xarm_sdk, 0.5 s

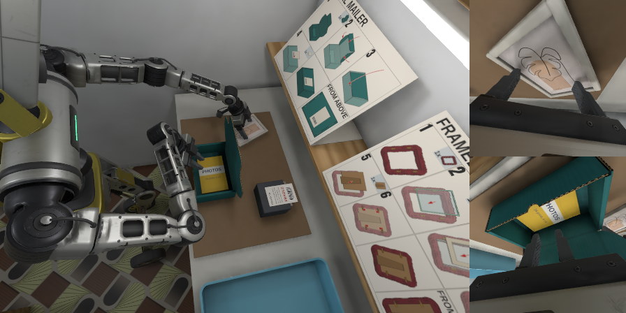R 387 -26 123, 50 -21 -84, 39 92 0, 27. L 656 126 39, 41 -26 -88, 54 84 0, 94. Base. Camera 317 -391 865, 24 42 -88, 93 -34 10
right.set_servo_cartesian([387.2, -26.1, 122.7, 179.9, 33.0, 157.0])
right.set_gripper_position(210)
left.set_servo_cartesian([656.3, 125.7, 39.3, -180.0, 28.7, 147.6])
left.set_gripper_position(726)
base.move(0.0, 0.0, 0.0)

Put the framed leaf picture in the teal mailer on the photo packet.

right.set_servo_cartesian([388.1, -25.5, 123.3, 180.0, 33.0, 157.1])
left.set_servo_cartesian([600.1, 172.9, 19.9, -179.7, 8.6, 151.9])
left.set_gripper_position(727)
base.move(-0.2, 0.1, 0.0)
